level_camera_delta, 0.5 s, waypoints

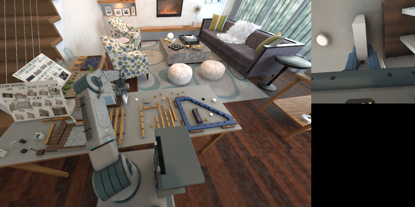R -285 673 693, 0 100 0, -100 0 -9, 15. Base. Head -97 49. Camera 738, 0 75 66, 100 0 0

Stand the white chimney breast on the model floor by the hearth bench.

R499460499500500500485 B500500500 E500500
